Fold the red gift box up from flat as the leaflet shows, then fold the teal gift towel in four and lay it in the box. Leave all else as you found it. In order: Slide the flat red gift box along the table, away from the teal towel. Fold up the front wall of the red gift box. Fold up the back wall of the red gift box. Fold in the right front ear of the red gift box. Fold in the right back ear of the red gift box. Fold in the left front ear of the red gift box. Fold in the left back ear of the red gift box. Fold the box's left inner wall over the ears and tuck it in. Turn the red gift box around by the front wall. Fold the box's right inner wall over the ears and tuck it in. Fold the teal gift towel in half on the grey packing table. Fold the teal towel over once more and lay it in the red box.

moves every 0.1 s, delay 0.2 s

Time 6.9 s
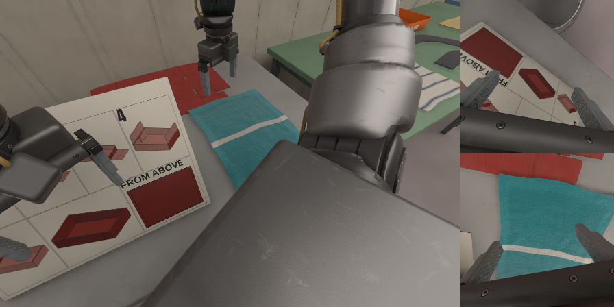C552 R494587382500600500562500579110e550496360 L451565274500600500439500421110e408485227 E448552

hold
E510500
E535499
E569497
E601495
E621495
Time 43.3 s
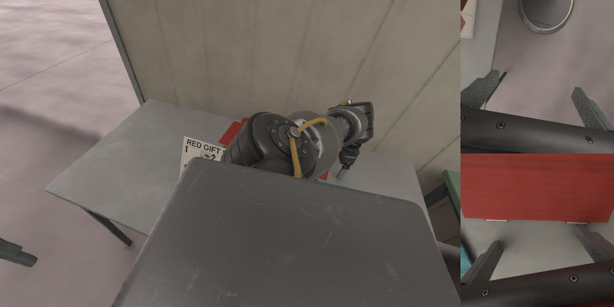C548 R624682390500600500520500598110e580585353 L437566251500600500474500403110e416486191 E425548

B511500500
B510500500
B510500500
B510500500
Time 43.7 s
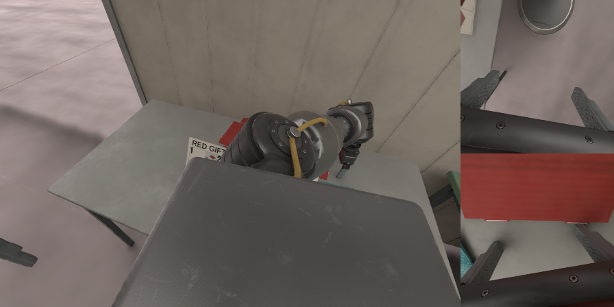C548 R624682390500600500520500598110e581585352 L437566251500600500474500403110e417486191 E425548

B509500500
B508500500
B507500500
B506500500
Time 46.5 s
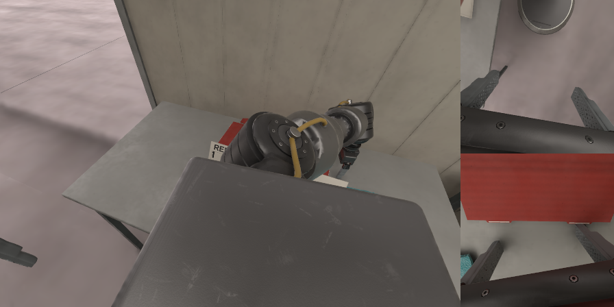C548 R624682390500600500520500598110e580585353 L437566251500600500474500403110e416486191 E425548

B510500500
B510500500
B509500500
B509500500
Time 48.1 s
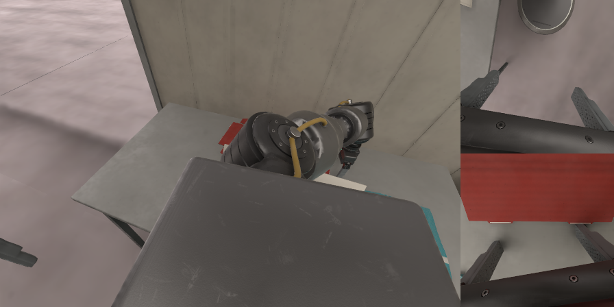C548 R623682390500600500519500598110e577585354 L437566251499600500474500403110e412486192 E425548

B520500500
hold
hold
hold
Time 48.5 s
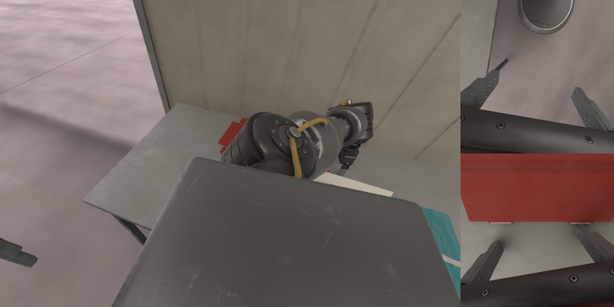C548 R625682390501600500520500598110e585585351 L438567250501600500474500403110e420486190 E425548

hold
hold
hold
hold
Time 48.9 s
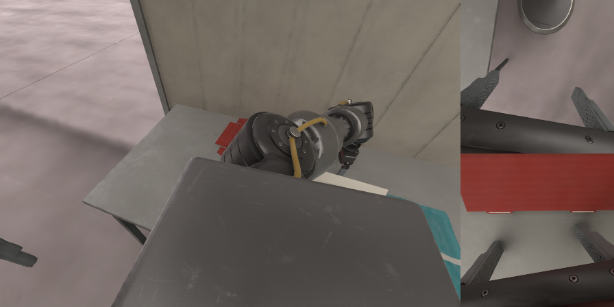C548 R623682391499600500521500598110e579585353 L437566251500600500474500403110e415486191 E425548

hold
hold
hold
R489501503500500500500
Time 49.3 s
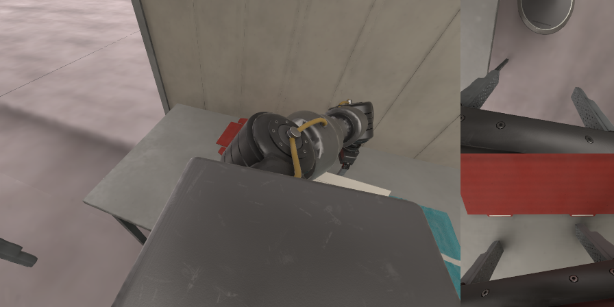C548 R623682390500600500520500598110e581585353 L437566251500600500474500403110e417486191 E425548

R480501506
R473500509
R474500509
R473500510
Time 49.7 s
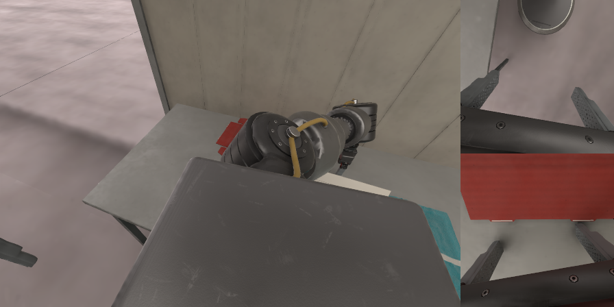C548 R620682391500600500520500598110e583584350 L438566250500600500474500403110e417486191 E425548

R473500510
R473500509
R474500508
R474500507
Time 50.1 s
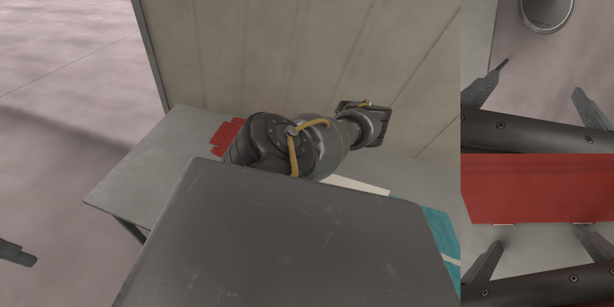C548 R609682395500600500520500598110e587583346 L437566250500600500474500403110e417486191 E425548

R473500508500499500500
R473500508
R473500508
R474500508
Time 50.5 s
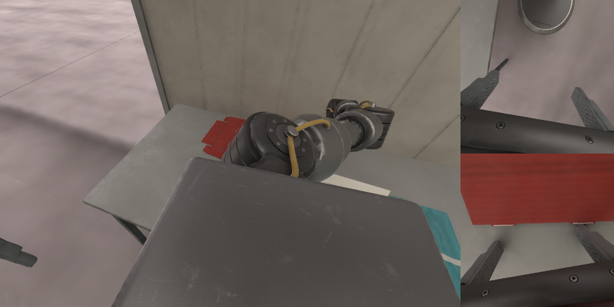C548 R600682398500600500520500598110e586583346 L437566251500600500474500403110e417486191 E425548

R474500508
R475500508
R474500508
R472500507
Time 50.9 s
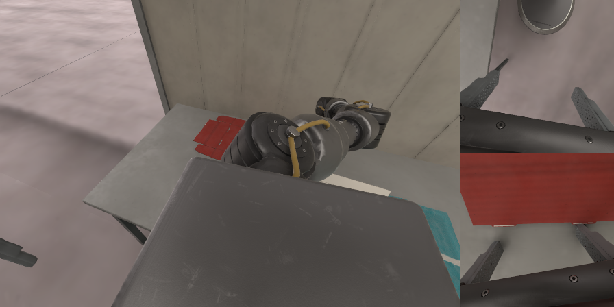C548 R589682401500600500519500598110e585585348 L437566250500600500474500403110e417486191 E425548

R471501506
R469500506
R468500506e492509504
R469501505
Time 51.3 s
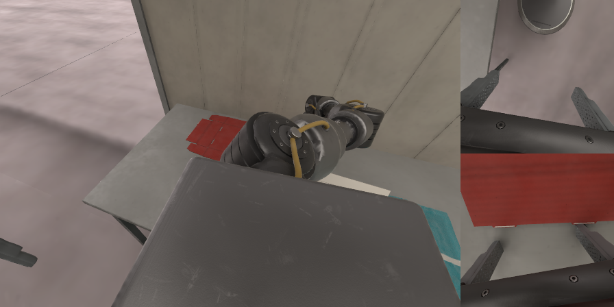C548 R579682404500600500519500598110e582586350 L437566251500600500474500403110e417486191 E425548

R469501505
R469500506
R470500506
R469500506
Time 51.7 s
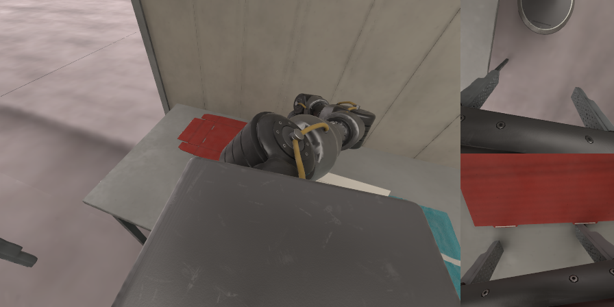C548 R567682406500600500519500598110e579589353 L437566251500600500474500403110e417486191 E425548

R469500506
R469500506
R469500505
R470500506
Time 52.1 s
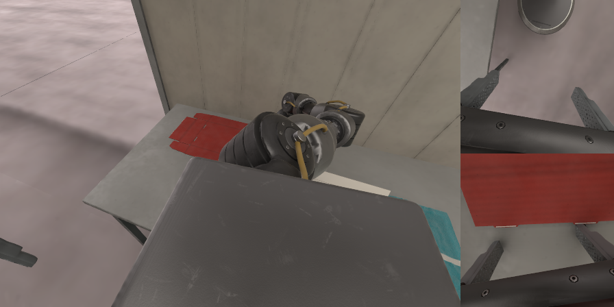C548 R555682408500600500519500598110e574591357 L437566251500600500474500403110e417486191 E425548

R469500506
R469500506
R469500505
R470500505e483507509
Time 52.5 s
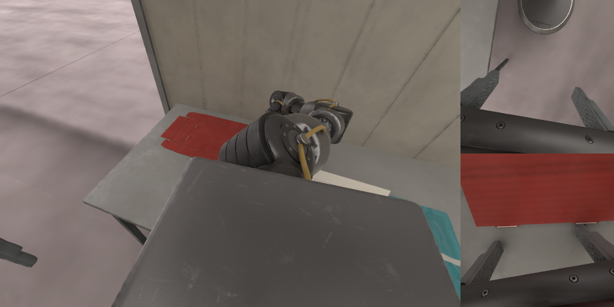C548 R544682410500600500519500598110e568592361 L437566250500600500474500403110e417486191 E425548

R470500506
R469501506
R470500505
R468500506
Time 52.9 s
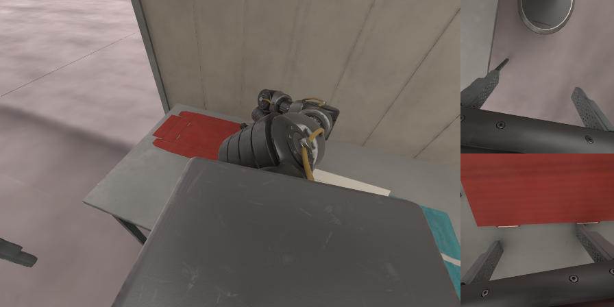C548 R534682412500600500519500598110e563593364 L437566250500600500474500403110e417486191 E425548

R468500505
R469500506
R470501505e476511506
R470501506e473519502
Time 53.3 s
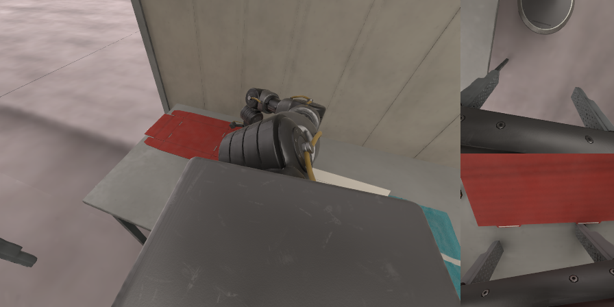C548 R521682414500600500519500598110e553594370 L437566250500600500474500403110e417486191 E425548

R471501505e473522499
R480501503e481514500
R491501501
hold
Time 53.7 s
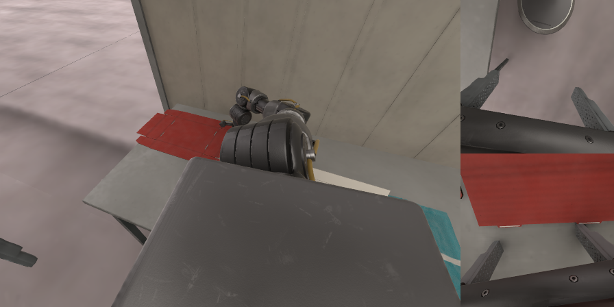C548 R510682417500600500519500598110e544601371 L437566251500600500474500403110e417486191 E425548

hold
R502491500e508491502
R503481499e513480506
R503473499e515471509
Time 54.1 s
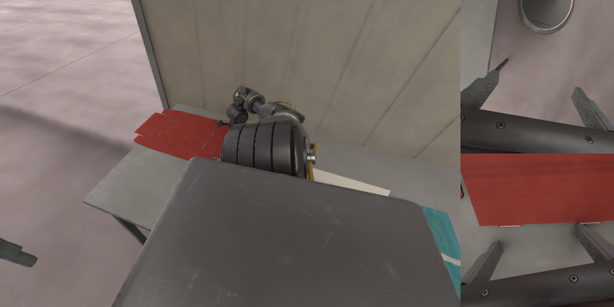C548 R509682417500600500519500598110e544600371 L437566251500600500474500403110e417486191 E425548

R503471498e514469509
R503466498e514464510
R502460497e514459510
R500456497e512455510
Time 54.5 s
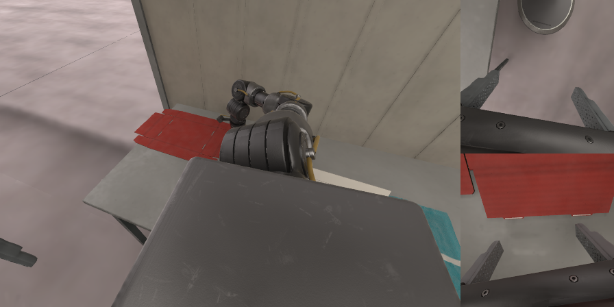C548 R510672416500600500519500598110e550589374 L437566250500600500474500403110e417486191 E425548

R499455496e510457508
R500456496e509457506
R500455496e507458505
R500455497e505457504
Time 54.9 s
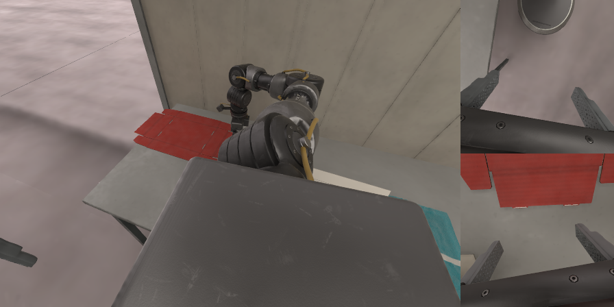C548 R510656415500600500519500598110e554572377 L437566250500600500474500403110e417486191 E425548

R500456497e504457503
R500456497e504456501 Le501500500
R500459497e503460499
R500472498e501473499
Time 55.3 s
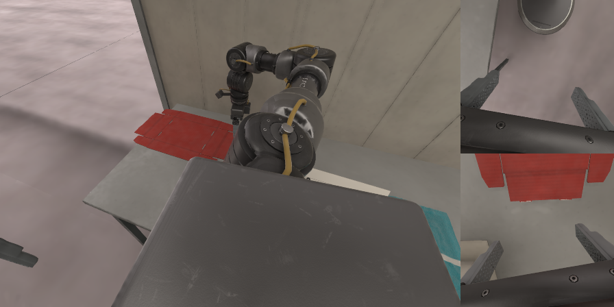C548 R510639414500600500519500598110e556556378 L437567250500600500474500403110e417487191 E425548

R501487500500500500500
R501498501
hold
hold
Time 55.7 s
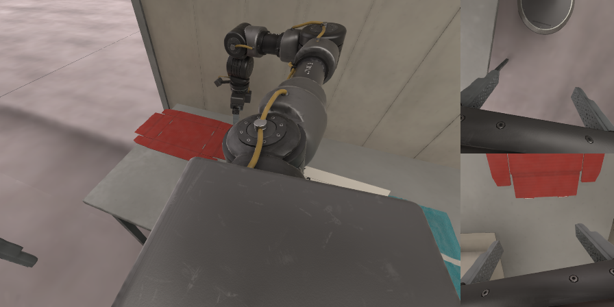C548 R510629414500600500519500598110e556549378 L437566251500600500474500403110e417486191 E425548

hold
hold
R500499499
hold
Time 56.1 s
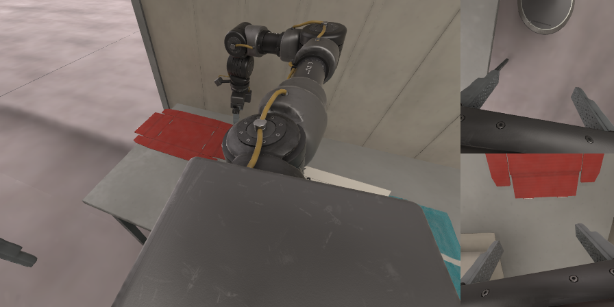C548 R510630414500600500519500598110e556549378 L437566250500600500474500403110e417486191 E425548

hold
hold
B502500500
B507500500
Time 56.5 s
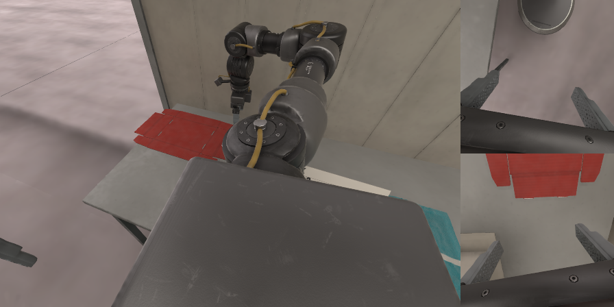C548 R510629413500600500519500598110e556549378 L437566250500600500474500403110e417486191 E425548

R500500499 B515500499
B523500499
B531500498
B539500498
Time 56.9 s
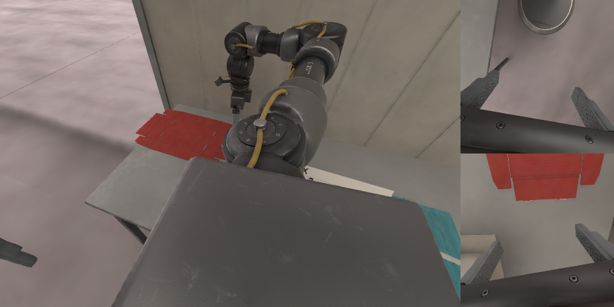C548 R510629414500600500519500598110e555549378 L437566251500600500474500403110e416486191 E425548

B546500497
B552500497
B557500496
B563500496
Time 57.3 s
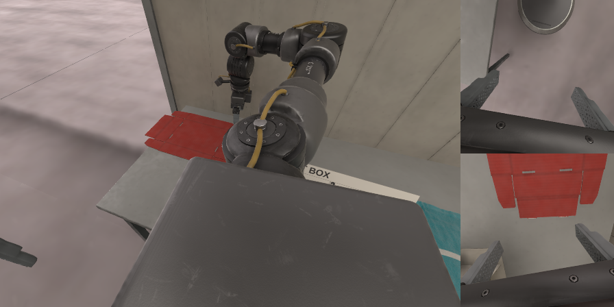C548 R510629413500600500519500598110e556549378 L437566250500600500474500403110e416486191 E425548

B567500496
B571500496
B573500495
B574500495
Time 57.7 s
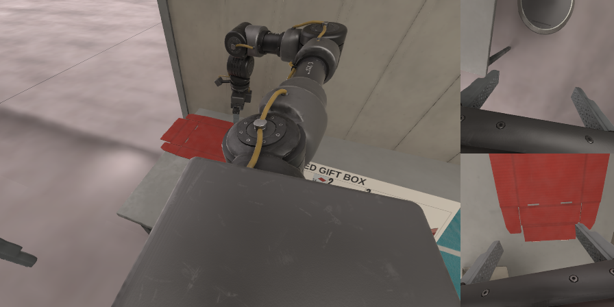C548 R510629413500600500519500598110e560549377 L437566250500600500474500403110e420486190 E425548

B576499495
B576499496
B574500497
B572500498
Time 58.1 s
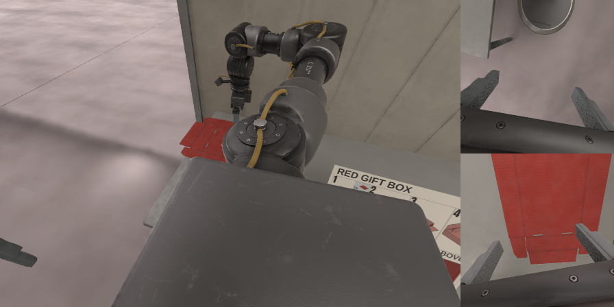C548 R510629413500600500519500598110e557549378 L437566251500600500474500403110e417486191 E425548

B569500496
B566500495
B561500497
B555500496
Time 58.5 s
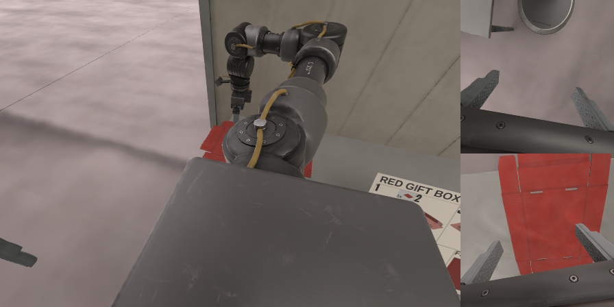C548 R510630413500600500519500598110e557549378 L438566250500600500474500403110e417486191 E425548

B549500497
B544500497
B536500498
B528500498
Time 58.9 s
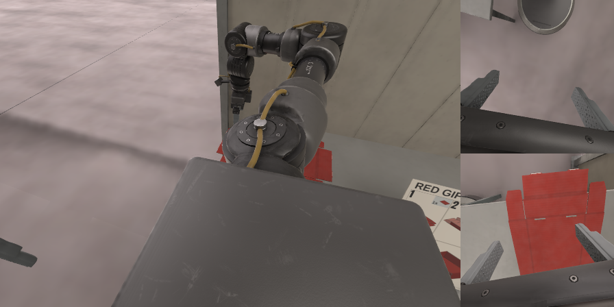C548 R510630413500600500519500598110e557549378 L438566250500600500474500403110e417486191 E425548

B520500499
B513500499
hold
hold
